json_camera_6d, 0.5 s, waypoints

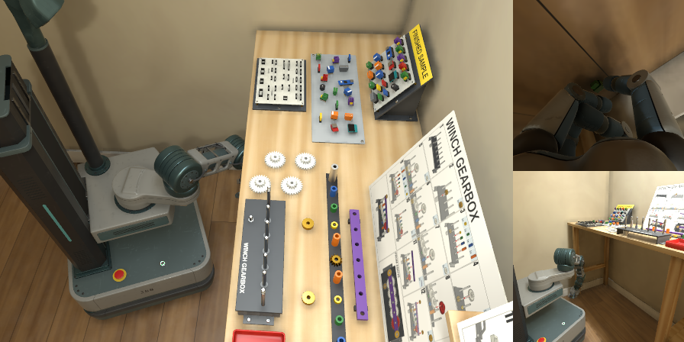R -25 49 2072, -4 11 99, -9 -99 11, 0, tips 0 13 140, 22 0 158, 0 -21 98, -22 0 157. Base. Camera 1725, -1 -59 -81
{"arm": {"position": [-0.025, 0.049, 2.072], "rotation": [-0.995, 0.081, -0.050, -0.086, -0.991, 0.107], "gripper": 0.000, "thumb": [0.000, 0.013, 0.140], "index": [0.022, 0.000, 0.158], "middle": [0.000, -0.021, 0.098], "ring": [-0.022, 0.000, 0.157]}, "base": [0.000, 0.000, 0.000]}

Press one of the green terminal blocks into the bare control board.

{"arm": {"position": [-0.025, 0.050, 2.081], "rotation": [-0.996, 0.081, -0.047, -0.086, -0.991, 0.107], "gripper": 0.000, "thumb": [0.000, 0.018, 0.137], "index": [0.020, 0.000, 0.158], "middle": [0.000, -0.023, 0.097], "ring": [-0.020, 0.000, 0.157]}, "base": [0.000, 0.000, 0.000]}
